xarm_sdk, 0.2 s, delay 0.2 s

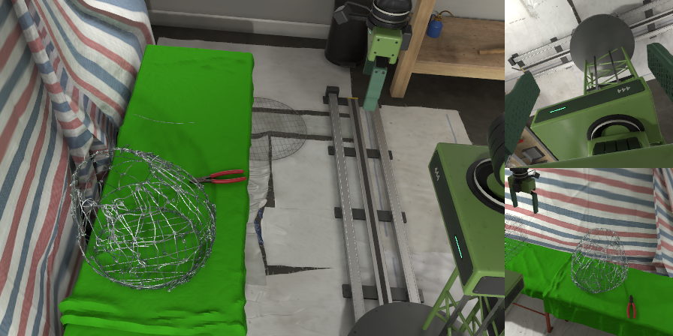R 391 -44 788, 0 0 -100, -12 -99 0, 104. Camera 642 831 1408, -4 -71 -70, -100 -2 8
arm.set_servo_cartesian([391.4, -44.4, 787.6, 179.9, 0.3, -7.0])
arm.set_gripper_position(850)

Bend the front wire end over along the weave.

arm.set_servo_cartesian([390.3, -53.7, 787.6, 179.9, 0.3, -8.4])
